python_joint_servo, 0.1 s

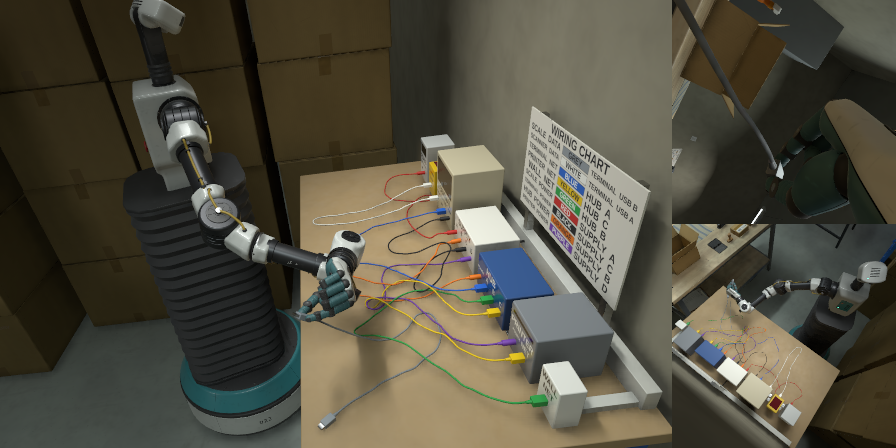R joints -3 64 56 -27 -93 28, 134 -829 1069, -94 -35 1, 34 -91 21, 4, tips 15 33 124, 16 58 126, 6 45 62, -10 43 56, -22 42 51. Torso joints 370. Base. Camera 13 -1457 1658, 25 81 -53, 93 -36 -10
arm.servo_j([-0.059, 1.109, 0.970, -0.471, -1.628, 0.493])
arm.gripper.move(0.004)
arm.move_thumb(0.015, 0.033, 0.124)
arm.move_index(0.016, 0.058, 0.126)
arm.move_middle(0.006, 0.045, 0.062)
arm.move_ring(-0.010, 0.043, 0.056)
arm.move_little(-0.022, 0.042, 0.051)
torso.move(0.370)
base.move(0.000, 0.000, 0.000)

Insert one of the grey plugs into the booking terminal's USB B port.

arm.servo_j([-0.008, 1.092, 0.915, -0.589, -1.634, 0.441])
arm.gripper.move(0.000)
arm.move_thumb(0.019, 0.060, 0.113)
arm.move_index(0.021, 0.030, 0.112)
arm.move_little(-0.021, 0.041, 0.051)
